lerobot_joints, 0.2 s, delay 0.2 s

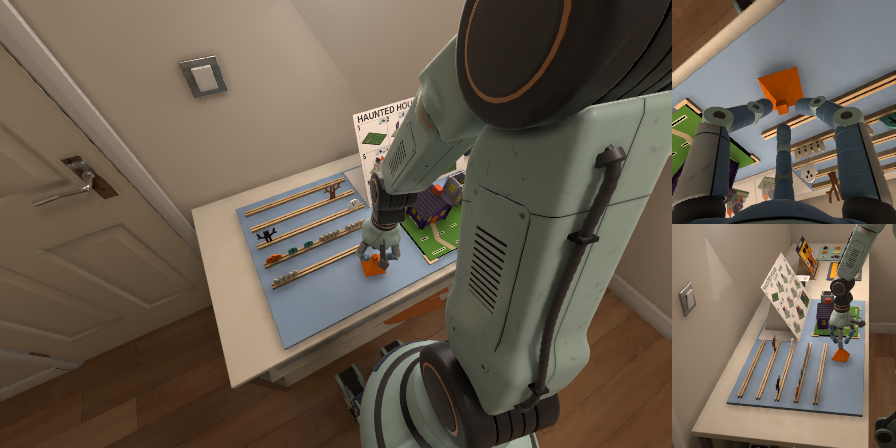R joints 13 11 139 6 21 -47, 287 -67 96, 1 1 -100, 87 49 1, 30, tips 0 -23 147, 20 11 146, -20 11 147. Torso joints 271. Base. Camera 37 178 709, 51 -26 -82, -45 -89 0
{"j1.pos": 12.5, "j2.pos": 11.5, "j3.pos": 139.4, "j4.pos": 5.9, "j5.pos": 21.0, "j6.pos": -47.5, "grip.pos": 21, "thumb_x.pos": 0.0, "thumb_y.pos": -23.0, "thumb_z.pos": 146.6, "index_x.pos": 20.3, "index_y.pos": 11.2, "index_z.pos": 146.2, "middle_x.pos": -19.7, "middle_y.pos": 11.1, "middle_z.pos": 146.9, "t1.pos": 270.7, "forward.pos": 0.0, "left.pos": 0.0, "turn_left.pos": 0.0}

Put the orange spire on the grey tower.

{"j1.pos": 12.2, "j2.pos": 14.0, "j3.pos": 139.6, "j4.pos": 5.1, "j5.pos": 18.4, "j6.pos": -47.5, "grip.pos": 11, "thumb_x.pos": 0.0, "thumb_y.pos": -15.6, "thumb_z.pos": 146.6, "index_x.pos": 13.9, "index_y.pos": 7.9, "index_z.pos": 146.8, "middle_x.pos": -12.2, "middle_y.pos": 6.9, "middle_z.pos": 147.1, "t1.pos": 270.7, "forward.pos": 0.0, "left.pos": 0.0, "turn_left.pos": 0.0}
